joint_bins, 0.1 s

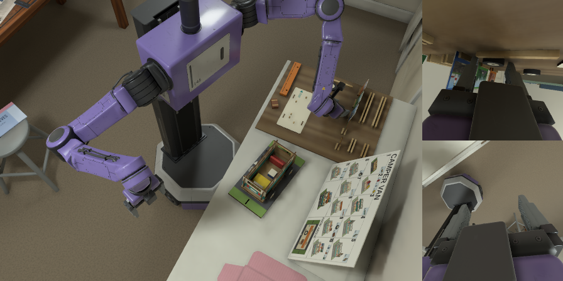R joints 135 109 67 124 -26 -152 82, 330 -460 231, 0 0 -100, 0 -100 0, 94. L joints 107 39 35 103 -86 -100 -1, 496 384 28, 15 72 -68, -98 21 0, 54. Torso joints 741. Base. Camera 765 -580 1298, -37 33 -87, 70 71 -3

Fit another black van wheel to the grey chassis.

128 128 128 128 128 128 128 255 128 128 128 128 128 128 128 49 128 128 128 128
